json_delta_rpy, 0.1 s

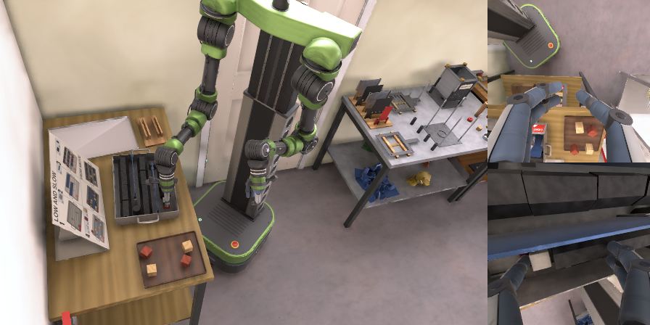R 460 -142 45, -18 -23 -96, -64 -71 30, 115, tips 0 -67 146, 12 65 146, -12 65 147. L 340 222 201, 0 0 -100, 64 77 0, 21, tips 0 20 146, 12 -18 146, -12 -19 147. Base. Camera 1219 543 1484, -60 -27 -76, -56 81 16

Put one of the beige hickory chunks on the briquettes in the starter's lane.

{"right": {"position": {"x": 0.9, "y": 1.1, "z": 5.6}}, "left": {"grip": 0.16}}
